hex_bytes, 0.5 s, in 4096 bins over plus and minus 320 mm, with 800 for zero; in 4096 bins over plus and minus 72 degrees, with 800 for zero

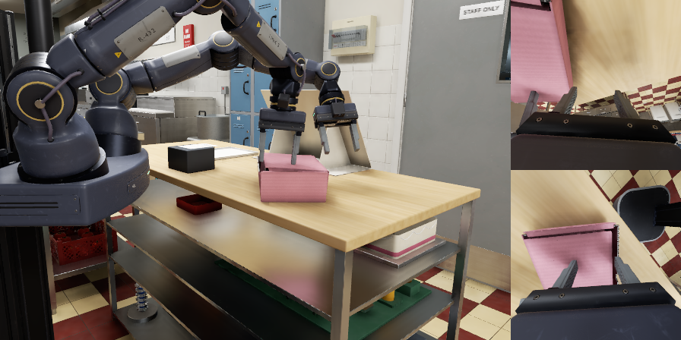R 57 167 953, -9 100 -1, -100 -9 -1, 70. L 230 148 1013, 12 84 -53, 99 -9 8, 70. Base. Camera 1103, 0 20 98, 100 -1 0

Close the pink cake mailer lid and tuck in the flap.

80380081F7F77FD8005DB9B96C05776C89907825DC800800800
